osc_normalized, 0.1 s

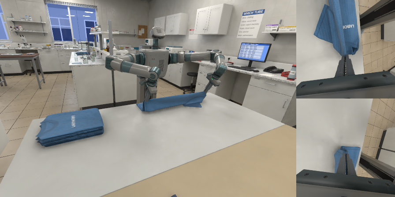R 542 -309 114, -43 0 -90, -90 0 43, 4. L 538 316 114, -43 -1 -90, -90 0 43, 3. Base. Camera 1477 -746 555, -83 40 -38, 42 91 4

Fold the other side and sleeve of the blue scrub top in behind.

[0.024, -0.001, -0.020, 0.000, 0.000, 0.000, 0.94, 0.029, 0.004, -0.023, -0.002, 0.012, 0.000, 0.94, 0.000, 0.000, 0.000]
